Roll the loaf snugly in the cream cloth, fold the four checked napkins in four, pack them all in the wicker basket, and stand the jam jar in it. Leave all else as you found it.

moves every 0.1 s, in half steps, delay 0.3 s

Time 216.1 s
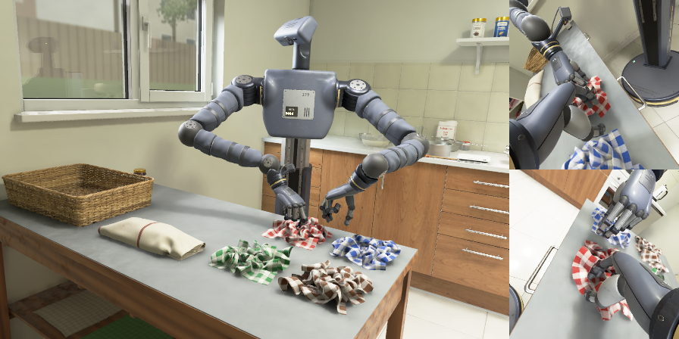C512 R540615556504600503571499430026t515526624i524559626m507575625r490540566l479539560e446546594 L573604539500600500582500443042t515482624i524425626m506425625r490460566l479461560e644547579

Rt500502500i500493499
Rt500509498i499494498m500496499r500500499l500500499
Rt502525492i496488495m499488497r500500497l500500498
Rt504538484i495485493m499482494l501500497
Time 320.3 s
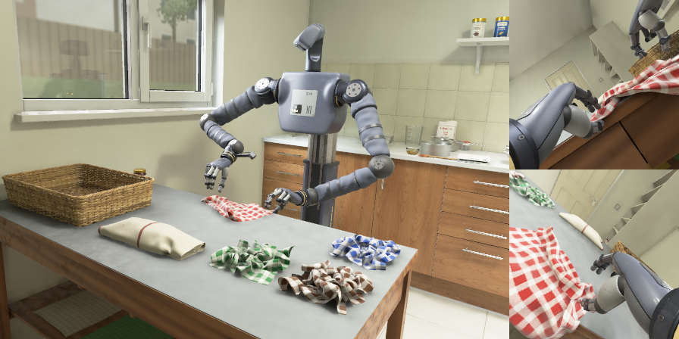C512 R466603622482593467454462419060t514509624i524584625m506585625r490541566l479539560e447548726 L521616601436553445540585534022t515474624i523438626m507436625r490460566l479461560e628573610

L502502504t500495500i500507499m500505500
L504504502t500495500i500506499m500505500
L504504502t499495500i500505500m500506500
Lt499495500i500504499m500506500
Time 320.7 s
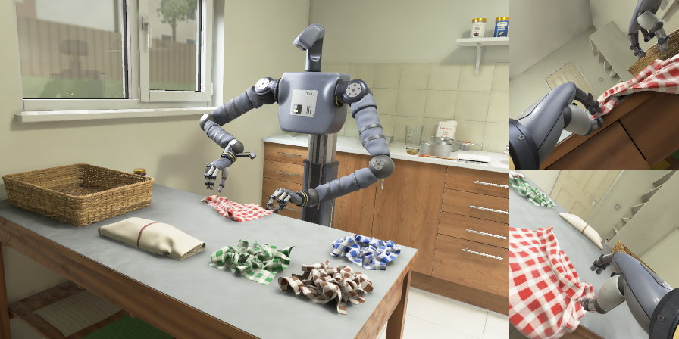C512 R466603622482593467454462419060t514509624i524584625m506585625r490541566l479539560e447548726 L522617602436553445540585534008t515468624i524447625m507443625r490460566l479461560e628573611

L502502502t500495500m500506500
Lt500493500
Lt501490497i499503499m499507497
Lt503474490i496510496m497515492r500499498l500500498
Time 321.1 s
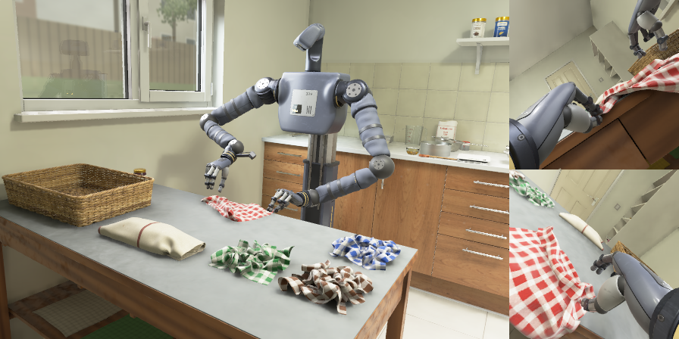C512 R466603622482593467454462419060t514509624i524584625m506585625r490541566l479539560e447548726 L523617602435553445540585534000t515465625i524453625m507448627r490460566l479461560e628573611

Lt505461480i494516492m496521487r500500497l501500497
Lt506459477i493518490m495523485r500500497
Lr500500497l501499497
Lr500500497
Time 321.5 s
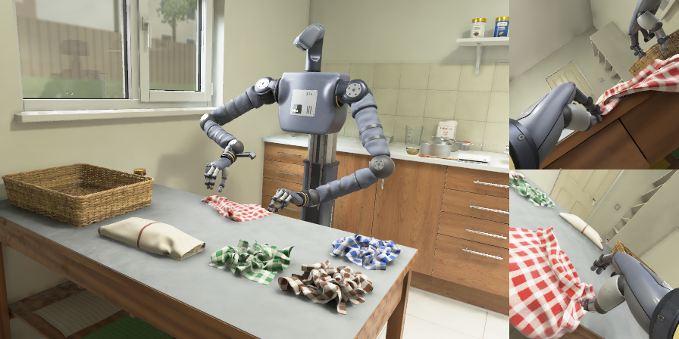C512 R466603622482593467454462419060t514509624i524584625m506585625r490541566l479539560e447548726 L523617602435552444540585534000t514462625i524453625m509449627r490460565l478461558e628573611

Lr500500497l500500498
Lt508465480r500500497l500500498
Li494515492l500500498
Lr500499497l500499498
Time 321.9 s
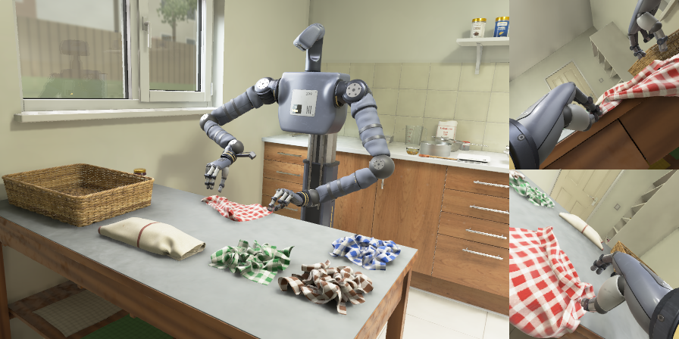C512 R466603622482593467454462419060t514509624i524584625m506585625r490541566l479539560e447548726 L523617603435552445540585534000t512457623i523456623m507448628r490460561l479460555e628573611

Ll500499498
hold
Lr499499499l500499499
hold
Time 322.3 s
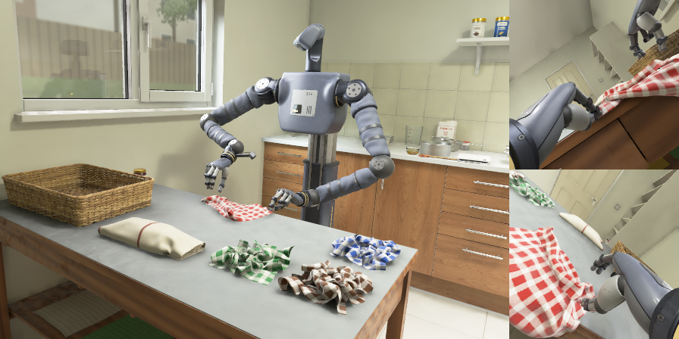C512 R466603622482593467454462419060t514509624i524584625m506585625r490541566l479539560e447548726 L523617603435553445540585534000t512456623i523457623m507448628r491459558l479460552e628573611

Lr499499499
Lr500498499
R500502500
R500506500 L500500498502500500500
R500514500 L500498500
R500522500e502504494 L500496500
R500528500 L500492502
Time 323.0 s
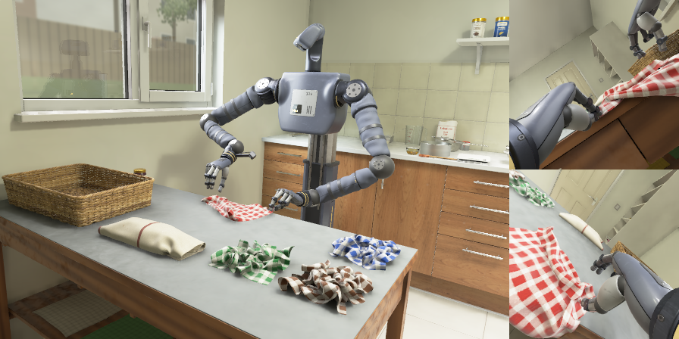C512 R466603622482593467454462419060t514509624i524584625m506585625r490541566l479539560e447548726 L523617603435553445540585534000t512456623i523457623m507448628r490457556l478458551e629573611

R498524500 L500488502
R500522500 L500488502
R500518500 L498488502
R500514500 L498488500502500498500
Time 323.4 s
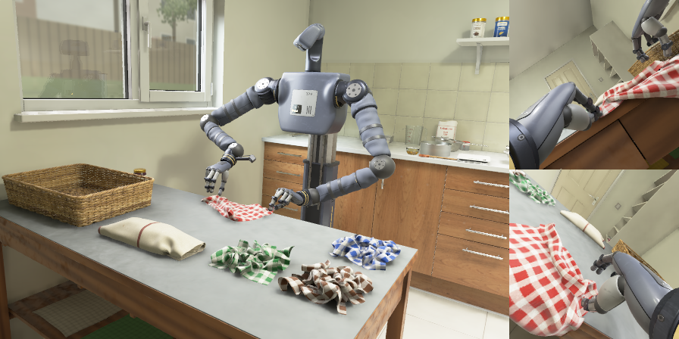C512 R466607622481593467454462419060t514509624i524584625m506585625r490541566l479539560e448549726 L523616603435553445540585535000t512455623i522457623m507448628r490457556l478458551e629573611

R500510500 L498488500504500494500
R500508500 L496488500508500492500
R498504496502500500500 L496488500510500490500
R494504490t501500500 L496490500510500490500
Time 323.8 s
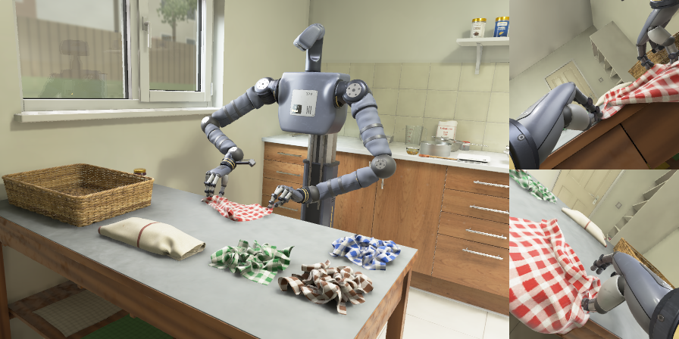C512 R466611622482593467454462419060t514509624i524584625m506585625r490541566l479539560e449551726 L523614604436553445540585535000t512455623i522457623m507448628r490457556l478458551e630572610

R488504482t501500501 L496494498508500492500
R484504478t502502501 L498496498504500494500
R481506474t502504501 L498496498502500496500
R481508474t502507500 L498496496504500496500
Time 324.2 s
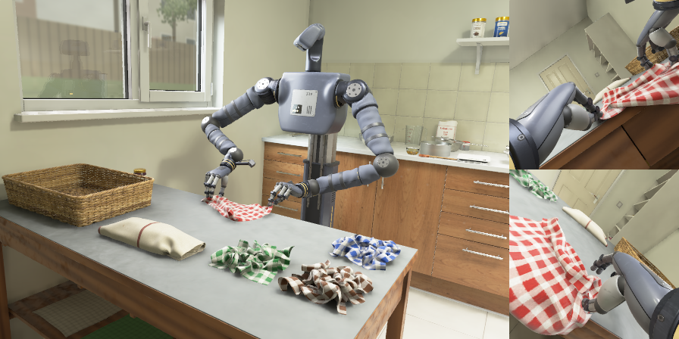C512 R466612621482593468454463419062t514508624i524584625m506585625r490541566l479539560e449551725 L522612604440562449547579540000t512455623i522457623m507448628r490457556l478458551e631571609

R481508474 L496496496
R481506472t502508500 L496498496504500496500
R481506472t502507500e500500480 L498498498
R483504474t502506501 L498496498504500496500e498492490
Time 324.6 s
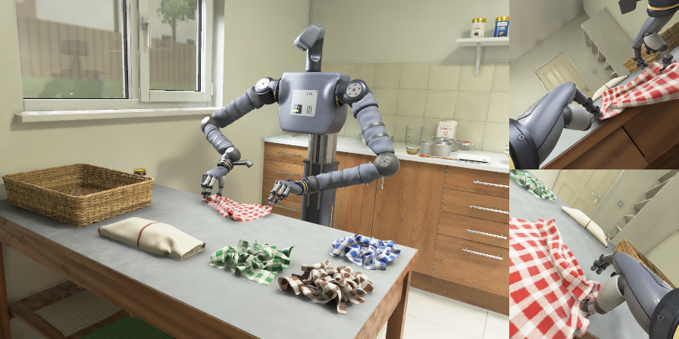C512 R463612617482593469454464419065t514505624i524584625m506585625r490541566l479539560e449551722 L522611604442565451549576543000t512455623i522457623m507448628r490457556l478458551e632570608

R483504476 L500496498
R483504476 L498496496502500496500
R483504476t501502500 L498498498504500496500
R483502474 L498498496504500496500
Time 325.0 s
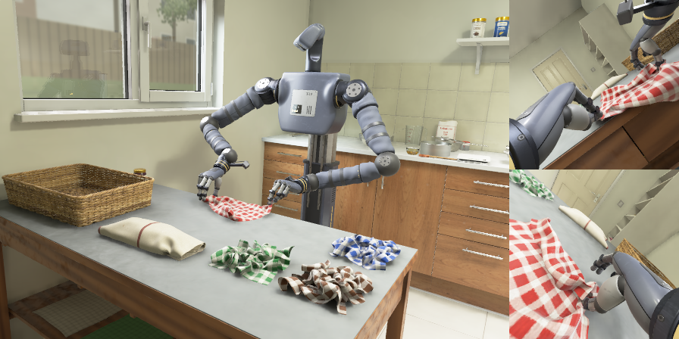C512 R460612612482593468454464419058t516511624i524584625m506585625r490541566l479539560e448551718 L522610603444568453551573544000t512455623i522458623m507448628r490457556l478458551e632569607

R486494478 L498498496
R490484484t501500500 L498498498502500498500
R494468492t500499500 L500498500
R498456498
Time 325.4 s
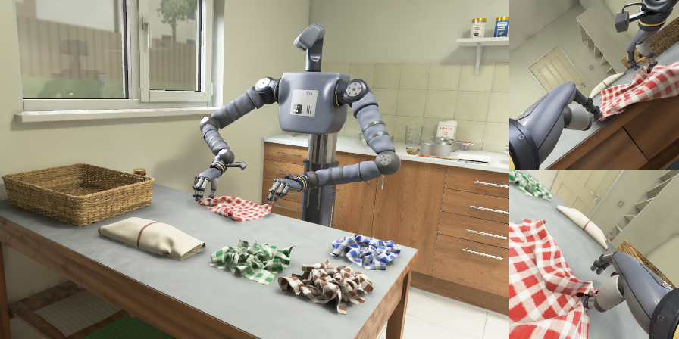C512 R457612607482593468454464419057t516512625i524584625m506585625r490541566l479539560e449551714 L522610603446570454553571546000t512455622i522458623m507447628r490457556l478458551e632568606

R500460500t499498500
R500474500
R500486500t499498500
hold
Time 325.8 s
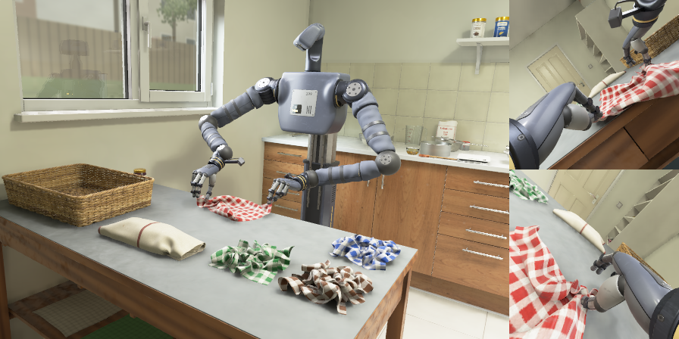C512 R455607605482593468454463419058t516512625i524584625m506585625r490541566l479539560e447548714 L521609603446571455554570547000t512455622i522458623m507447628r490457556l478458551e632568606

hold
hold
hold
hold
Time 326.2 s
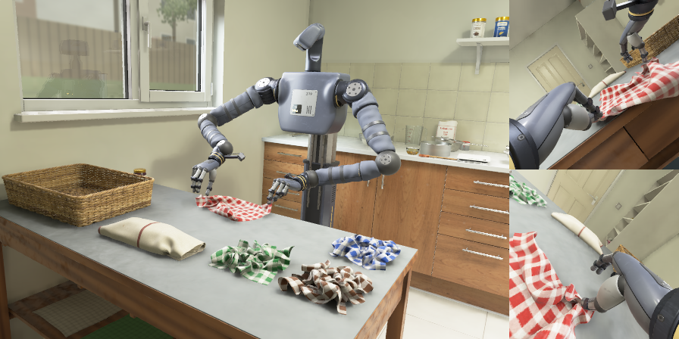C512 R455602605482593468454463419060t515510625i524584625m506585625r490541566l479539560e446547714 L521609603446571455554570547000t512455622i522458623m507447628r490457556l478458551e632568606

hold
R506494510498500500500e496494506
R512488522496500502500
R521480536494502502500
R527476543494502502500
R527480549492500504500
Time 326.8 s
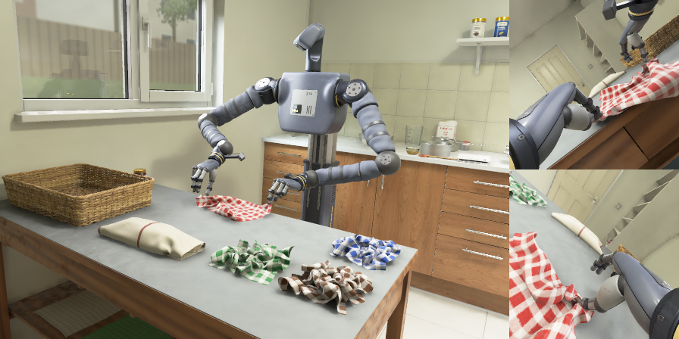C512 R456602606482593467454463419060t515509625i524584625m506585625r490541566l479539560e446547715 L521609603446571455554570547000t512455622i522458623m507447628r490457556l478458551e632568606

R527488549490498506500
R529498551486496508500e505502546
R527504553482496508500e507504548
R527508555482496508500e511506550
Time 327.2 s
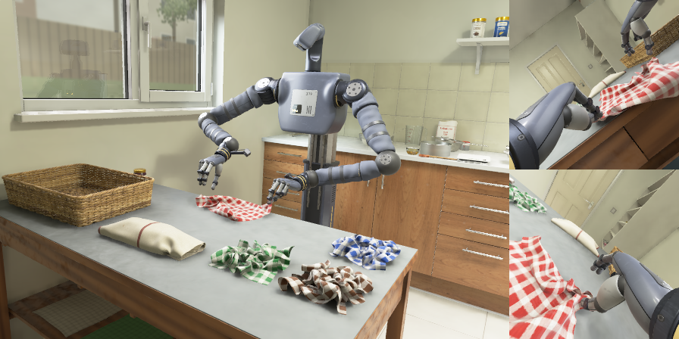C512 R460598613480591464454458421060t515509625i524584625m506585625r490541566l479539560e446546722 L521609603446571455554570547000t512455622i522458623m507447628r490457556l478458551e632568606

R527508555482496510500e513506548
R527508555482498510500
R527512553482498508500
R525514549482496510500
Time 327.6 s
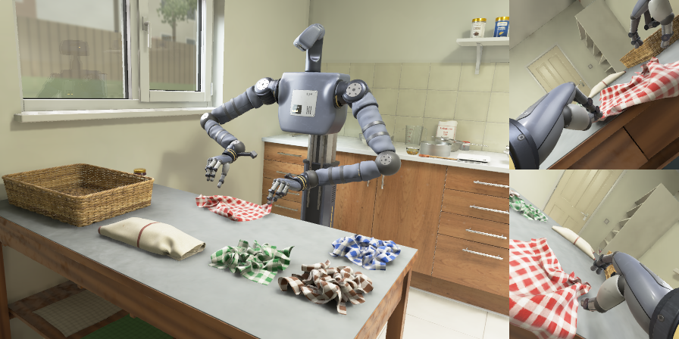C512 R467597626475584452460446426060t515509625i524584625m506585625r490541566l479539560e447547733 L521609603446571455554570547000t512455622i522458623m507447628r490457556l478458551e632568606

R521520544480496510500
R519528538478498510500
R519532534476498513500
R517534534474496513500
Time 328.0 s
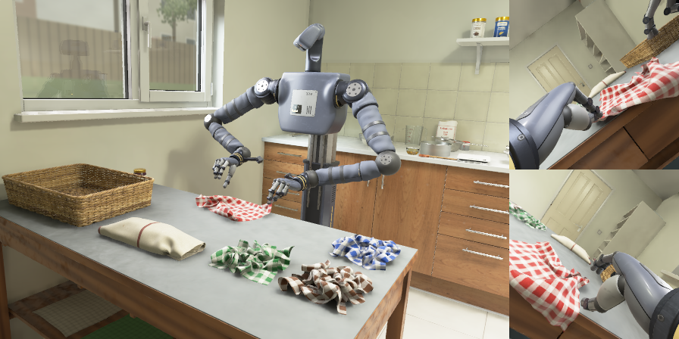C512 R472599637470575441466434433060t515509625i524584625m506585625r490541566l479539560e451549742 L521609603446571455554570547000t512455622i522458623m507447628r490457556l478458551e632568606

R517536532474496513500
R515536528476498511500
R510534520480498510500e522530486
R506536514484498508500e520528482
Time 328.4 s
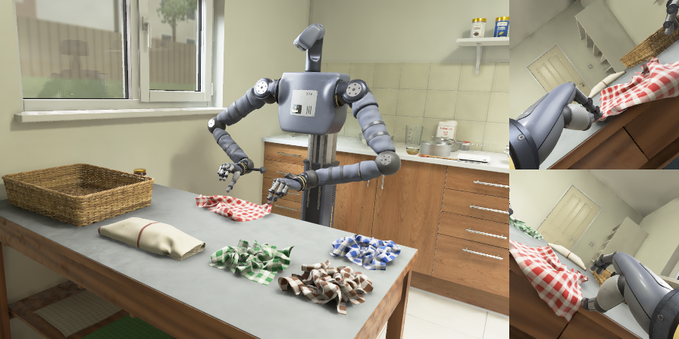C512 R476605644466560428474420446060t515509625i524584625m506585625r490541566l479539560e456554745 L521609603446571455554570547000t512455622i522458623m507447628r490457556l478458551e632568606

R500536508484500506500
R498538506486500506500
R498536504488500506500
R500528504490502506500
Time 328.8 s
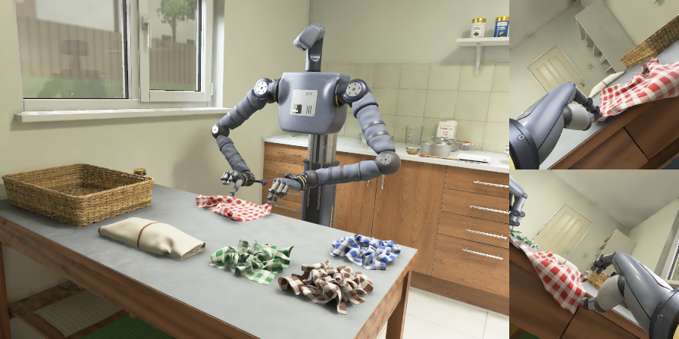C512 R478612649463546419481411459060t515509625i524584625m506585625r490541566l479539560e460560743 L521609603446571455554570547000t512455622i522458623m507447628r490457556l478458551e632568606

R500520504492502504500
R500510502
hold
R500500500500500500500
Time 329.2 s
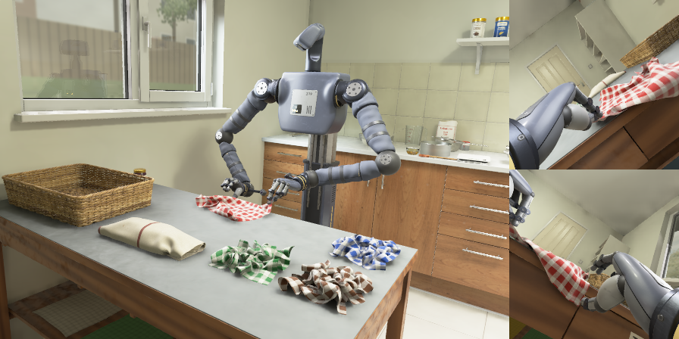C512 R478619650461536415485407467060t515509625i524584625m506585625r490541566l479539560e466567740 L521609603446571455554570547000t512455622i522458623m507447628r490457556l478458551e632568606

hold
Rt500495500i500505500m500505500
R500498498504500498500t500487500i500513500m500513500
R498496496510500496500t500486499i500513500m500514500
R496494492516502494500t500490499i500509500m500509500
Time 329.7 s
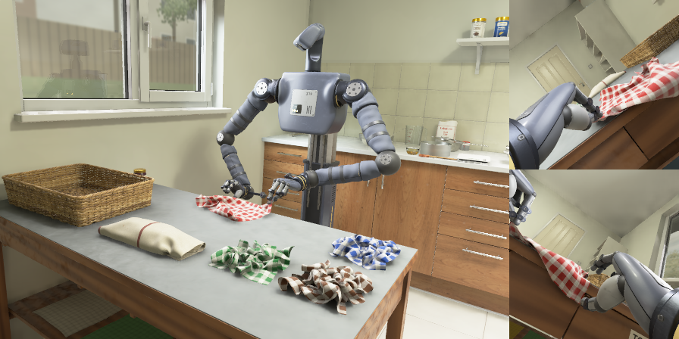C512 R478621650461534415486406469060t515509625i524585625m506585625r490541566l479539560e467568739 L521609603446571455554570547000t512455622i522458623m507447628r490457556l478458551e632568606

R498492490520502492500t500496500
R498492490520502490500
R498492492522502490500
R498492490522502490500
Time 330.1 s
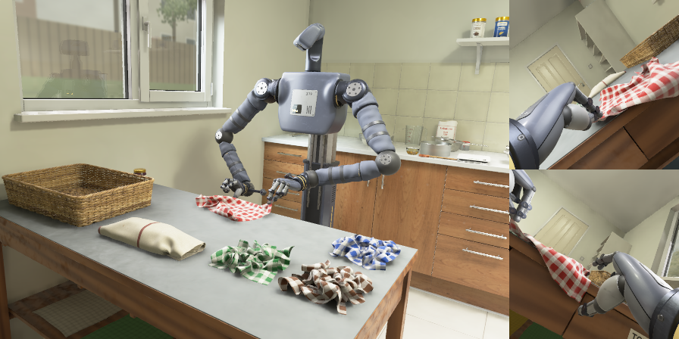C512 R477620649461542418482409462089t515495624i524599625m506599625r490541566l479539560e465566740 L521609603446571455554570547000t512455622i522458623m507447628r490457556l478458551e632568606

R496492490520502490500
R496496488516502492500
R496500486512500494500
R492504482
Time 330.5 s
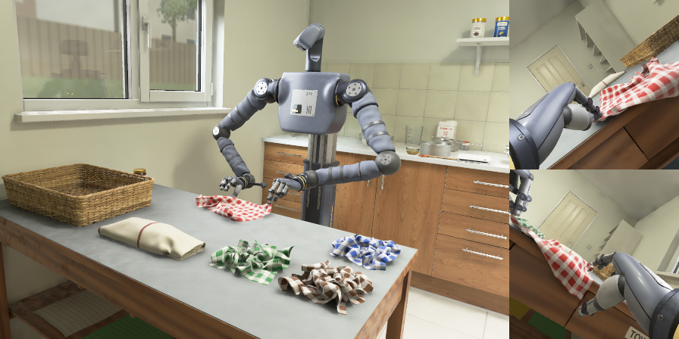C512 R477619647464558427474418448090t515494625i524599626m506599625r490541566l479539560e461561743 L521609603446571455554570547000t512455622i522458623m507447628r490457556l478458551e632568606

R490508480502500500500
R490510480
R492510482
R494512484
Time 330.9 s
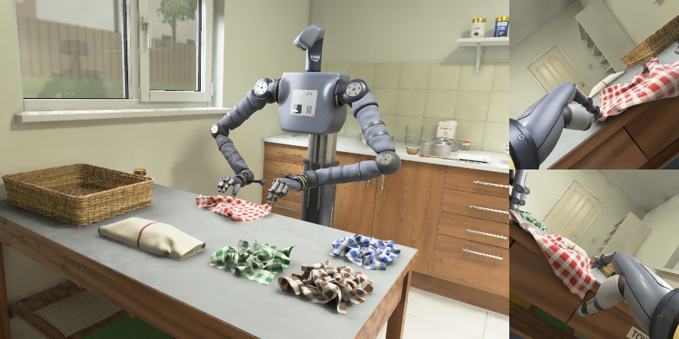C512 R475619644466564431471423443090t515494625i524599626m506599625r490541566l479539560e460560742 L521609603446571455554570547000t512455622i522458623m507447628r490457556l478458551e632568606

R494512488
R496512494e500504488
R500514498e500504490
R502516500
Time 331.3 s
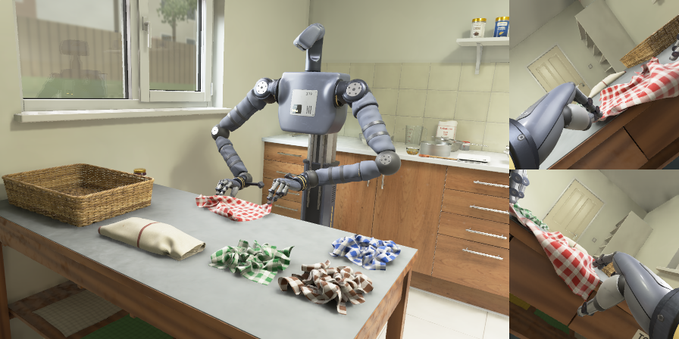C512 R474622640466564432471423442090t515494625i524599626m506599625r490541566l479539560e460561740 L521609603446571455554570547000t512455622i522458623m507447628r490457556l478458551e632568606

R500514502
R500512502
R500508500
R498504496
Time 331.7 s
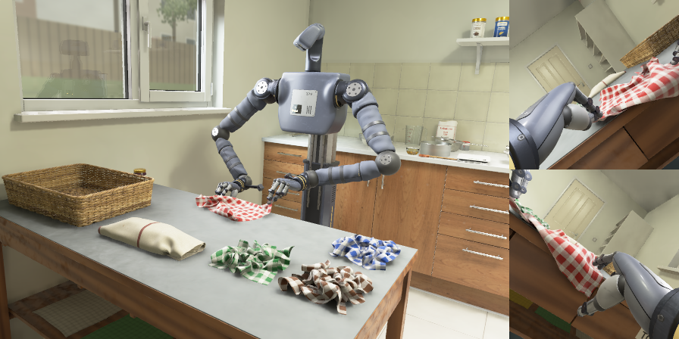C512 R473625639466564431471423442090t515494625i524599626m506599625r490541566l479539560e461563738 L521609603446571455554570547000t512455622i522458623m507447628r490457556l478458551e632568606

R496502492
R494500486
R492500484
R490500482i500499500
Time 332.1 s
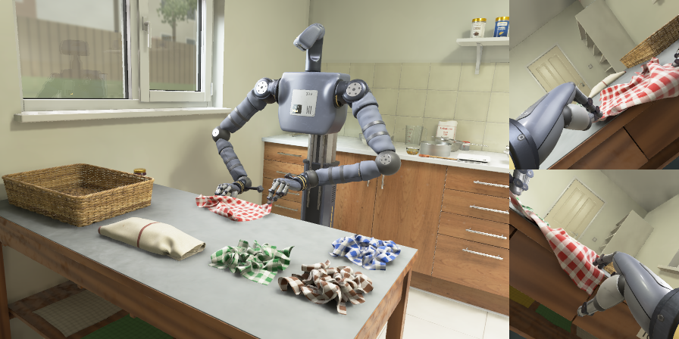C512 R473626639466564431472423443090t515494625i524600625m506600625r490541566l479539560e461563737 L521609603446571455554570547000t512455622i522458623m507447628r490457556l478458551e632568606

R488500482
R488500482
R490502482
R494502484
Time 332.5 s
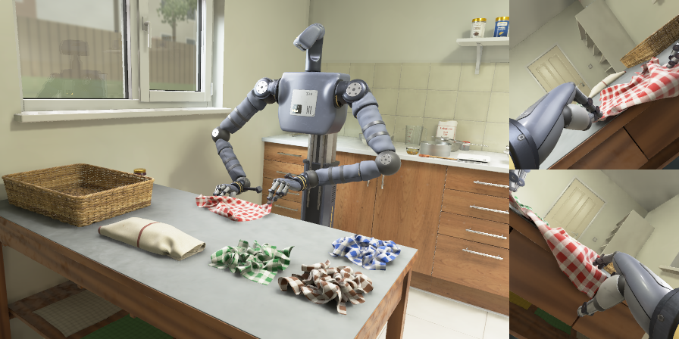C512 R472626636466564431472423442090t515494625i524600625m506600625r490541566l479539560e461564736 L521609603446571455554570547000t512455622i522458623m507447628r490457556l478458551e632568606

R496500490
R496500494
Ri499498500
Rr500500501
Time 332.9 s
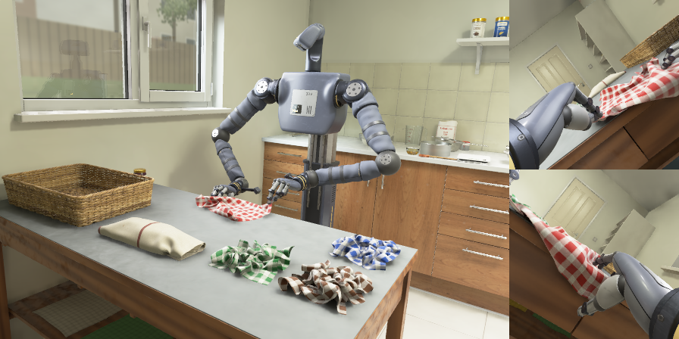C512 R470626632466564431471423443090t515494625i524600625m506600625r490541566l479539560e461564733 L521609603446571455554570547000t512455622i522458623m507447628r490457556l478458551e632568606

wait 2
R500498502502500498500
R502492504506500496500r500500502
R504484510508500496500i500500501r500500501
R506478514510500496500i501501500
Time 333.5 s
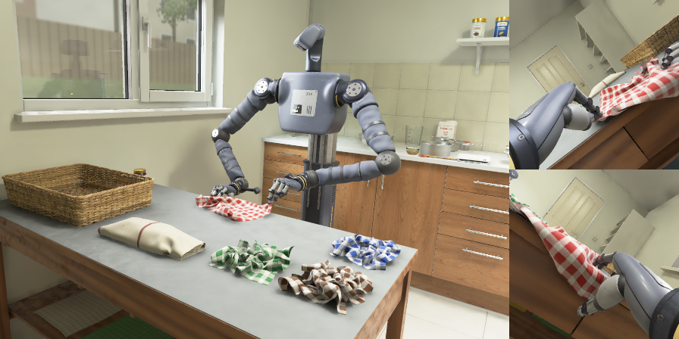C512 R469626632466564432471423443090t515494625i523599625m506600625r490540565l479539560e461564733 L521609603446571455554570547000t512455622i522458623m507447628r490457556l478458551e632568606

R508480518512500494500r500500499
R510484520514500494500
R512490522514500494500
R515494524514500492500
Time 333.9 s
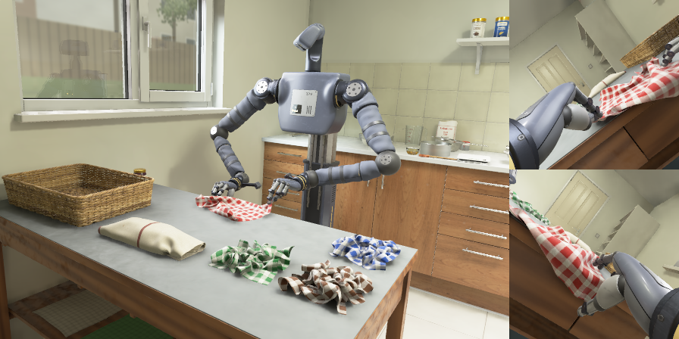C512 R471623635468570436469428438090t515494625i524599626m506599625r490540567l479539560e459562736 L521609603446571455554570547000t512455622i522458623m507447628r490457556l478458551e632568606

R512498520514500492500
R508502514510500496500
R504506508504498498500e494494498
R502510504
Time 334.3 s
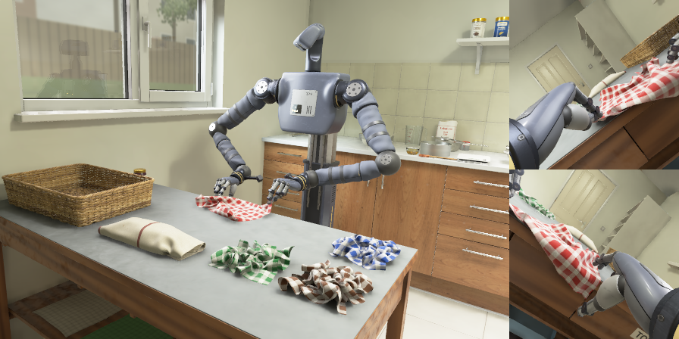C512 R473621640472578444465437431090t515494625i524599625m506599625r490540566l479539560e457558740 L521609603446571455554570547000t512455622i522458623m507447628r490457556l478458551e632568606

R498512500500500500500
R500512500
R500508500
R500506500
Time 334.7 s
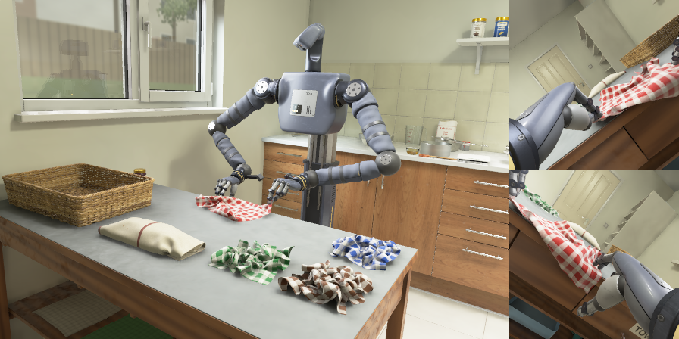C512 R474623641473580446464440429090t515494625i524599625m506599625r490540566l479539560e456556741 L521609603446571455554570547000t512455622i522458623m507447628r490457556l478458551e632568606

R500506498
hold
hold
R498504496
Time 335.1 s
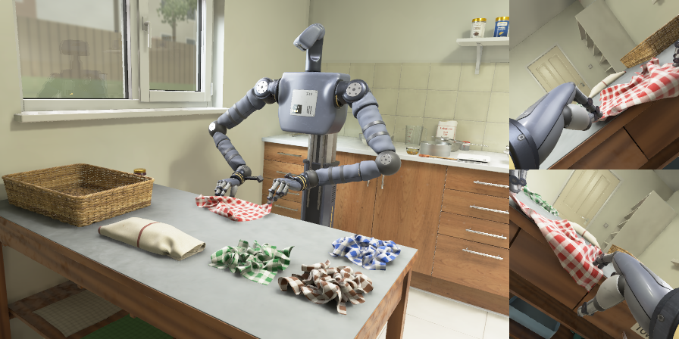C512 R474624641473579446464439429091t515494625i524600625m506600625r490540566l479539560e456557740 L521609603446571455554570547000t512455622i522458623m507447628r490457556l478458551e632568606

R496504492i500499501m500498501
R494504488
R492504484i499498501
R490504482
R490504482
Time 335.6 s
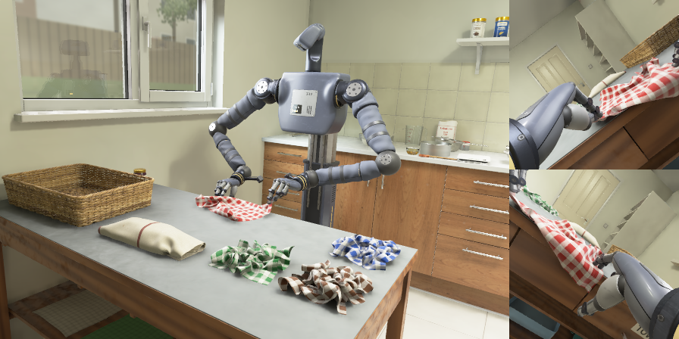C512 R474624641473579445465439429091t515494625i524600625m506600625r490540566l479539560e457557740 L521609603446571455554570547000t512455622i522458623m507447628r490457556l478458551e632568606

R488504482504500498500i500498501
R488506482i500498500
R488506482
R490506484
